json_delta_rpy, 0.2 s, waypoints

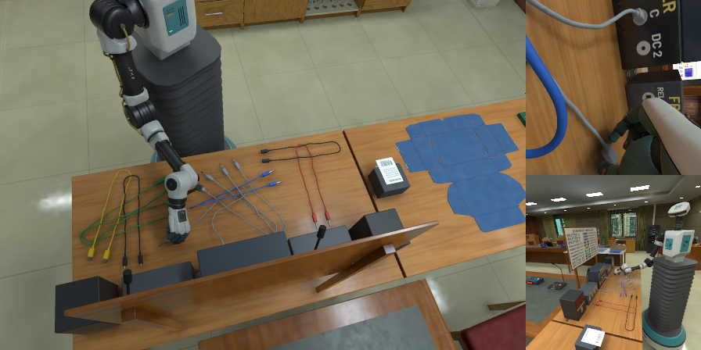R 489 -429 13, -10 -59 -80, 99 -16 0, 14, tips 14 26 124, 15 67 125, 6 43 74, -10 40 66, -22 39 60. Base. Camera 897 -500 1231, -27 37 -89, 69 72 8

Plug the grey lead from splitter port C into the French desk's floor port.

{"arm": {"position": {"x": -1.1, "y": 0.3, "z": -2.8}, "rotation": {"roll": 0.2, "pitch": 0.1, "yaw": 0.0}, "grip": 0.11, "thumb": {"thumb_x": 0.9, "thumb_y": 4.1, "thumb_z": 0.0}, "index": {"index_x": 0.0, "index_y": -3.9, "index_z": 0.0}, "middle": {"middle_x": -0.1, "middle_y": 0.1, "middle_z": 0.2}, "ring": {"ring_x": -0.1, "ring_y": 0.0, "ring_z": -0.8}, "little": {"little_x": 0.2, "little_y": 0.0, "little_z": 0.1}}}
